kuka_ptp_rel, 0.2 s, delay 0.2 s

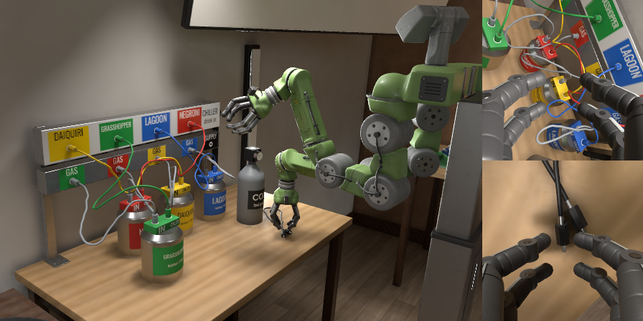R joints -32 0 59 43 46 -127 -136, 475 55 55, -1 1 -100, -83 -55 0, 22, tips 18 -19 146, 18 19 146, -18 20 146, -18 -19 146. L joints -6 -7 90 70 103 128 -73, 575 276 468, 70 44 -57, 72 -37 59, 34, tips 18 25 147, 18 -25 147, -18 -25 147, -18 25 147. Torso joints 701. Base. Camera -325 1414 767, 57 -77 -28, -79 -61 4

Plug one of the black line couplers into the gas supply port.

R: PTP_REL {A1 -0.28, A2 0.75, A3 -2.60, A4 -0.05, A5 -1.79, A6 2.90, A7 -1.64}
R: GRIP(23.1)
L: GRIP(33.2)
